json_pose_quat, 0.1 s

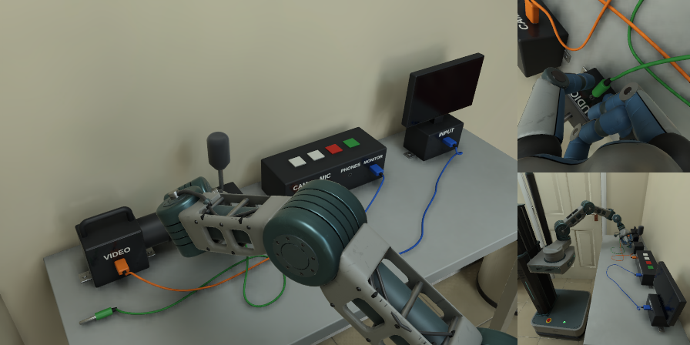R 638 245 51, 48 -42 -77, 16 91 -39, 23, tips 0 -30 158, -15 0 129, 0 11 157, 22 0 96. Base. Camera -98 526 785, 72 -34 -60, -44 -90 -2
{"arm": {"position": [0.638, 0.245, 0.051], "rotation": [0.260, 0.027, 0.941, -0.216], "gripper": 0.023, "thumb": [0.000, -0.030, 0.158], "index": [-0.015, 0.000, 0.129], "middle": [0.000, 0.011, 0.157], "ring": [0.022, 0.000, 0.096]}, "base": [0.000, 0.000, 0.000]}

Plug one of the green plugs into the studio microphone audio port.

{"arm": {"position": [0.621, 0.244, 0.051], "index": [-0.018, 0.000, 0.127], "middle": [0.000, 0.011, 0.156], "ring": [0.023, 0.000, 0.098]}, "base": [0.000, 0.000, -0.001]}
